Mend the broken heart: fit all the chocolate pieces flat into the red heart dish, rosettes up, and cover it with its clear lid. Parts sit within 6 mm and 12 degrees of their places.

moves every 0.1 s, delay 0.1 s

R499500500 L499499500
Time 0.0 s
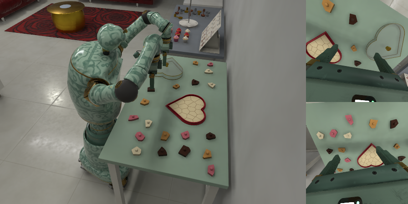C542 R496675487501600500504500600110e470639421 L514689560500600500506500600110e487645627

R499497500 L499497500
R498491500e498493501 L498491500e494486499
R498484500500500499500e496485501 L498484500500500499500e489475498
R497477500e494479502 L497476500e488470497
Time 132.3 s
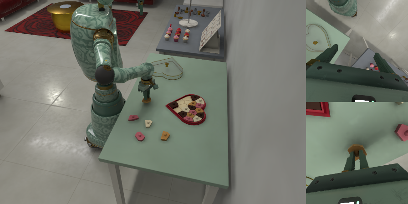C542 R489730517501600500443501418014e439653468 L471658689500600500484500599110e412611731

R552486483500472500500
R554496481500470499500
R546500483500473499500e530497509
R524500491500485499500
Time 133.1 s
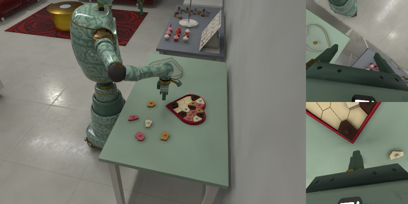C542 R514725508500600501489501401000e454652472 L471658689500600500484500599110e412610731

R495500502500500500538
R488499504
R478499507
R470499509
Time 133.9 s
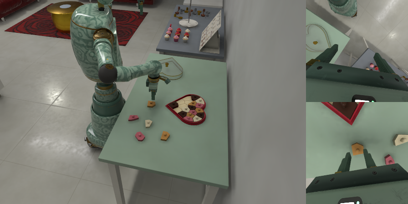C542 R497724513501600500489500401038e443652469 L471658689500600500484500599110e412610731

hold
hold
R499499500
hold
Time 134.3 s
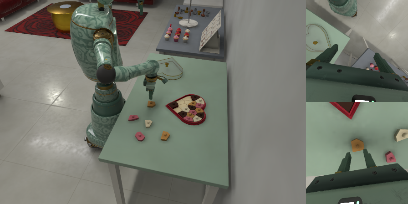C542 R495725514500600500489500401038e441652468 L471658689500600500484500599110e412610731

R500501500
R501508499
R501515498
R500520498
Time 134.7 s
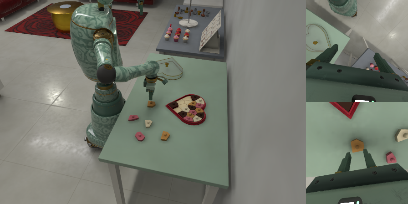C542 R495727514500600500489500401038e441652468 L471658689500600500484500599110e412610731

R500523499
R499521500
R499517500
R500510500
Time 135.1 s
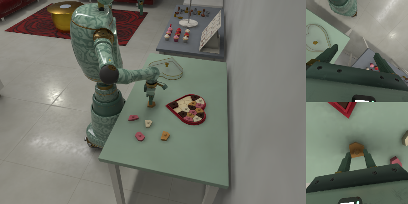C542 R495736514500600500489500401038e444653469 L471658689500600500484500599110e412610731

R500503500500500500462
hold
hold
hold
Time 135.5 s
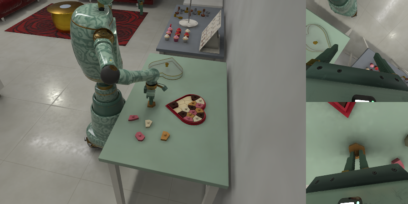C542 R495738514499600500489500401013e445654469 L471658689500600500484500599110e412610731

R501497499
R507485498500496499500
R516471495500492499500
R530469490500485500500
R544476486500478501500
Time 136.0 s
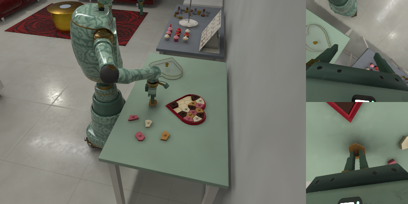C542 R498732513501600500495500400013e444653469 L471658689500600500484500599110e412610731

R553487483500473500500
R556495482499472500500e537498514
R554499482499473499500e539495517
R550500483499474499500e535497518
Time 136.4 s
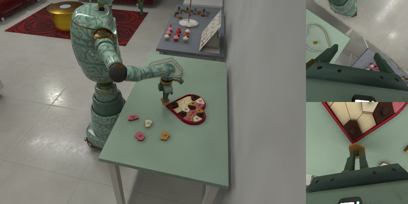C542 R519725506499600501532501405013e457652473 L471658689500600500484500599110e412610731

R537507487499481498500e526502515
R522514492500489499500
R509512495500494499500
R502505498
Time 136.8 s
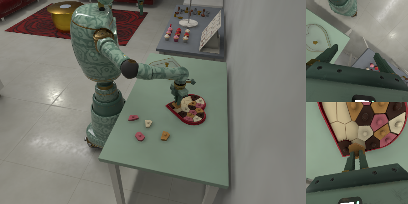C542 R536728501499600500557501418013e469652480 L471658689500600500484500599110e412610731

hold
hold
R499504500
R499508500
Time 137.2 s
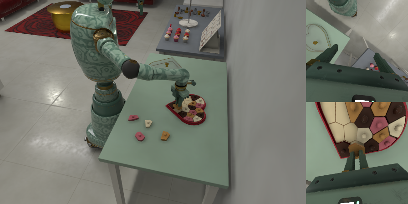C542 R536729501500600500559500419013e470653481 L471658689500600500484500599110e412610731

R499511500
R499512499
R499512499
R499511499
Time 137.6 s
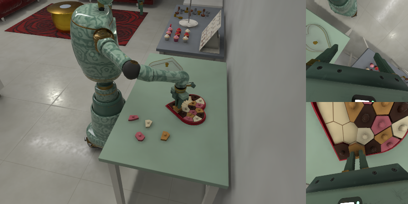C542 R536734501500600500559500419013e470655481 L471658689500600500484500599110e412610731

R499507499
R499503500500500500510
hold
hold
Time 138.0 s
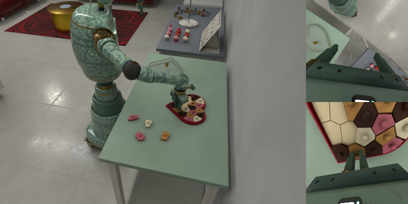C542 R536737500500600500559500419015e471656482 L471658689500600500484500599110e412610731

hold
R500498500
R500489500
R499480499
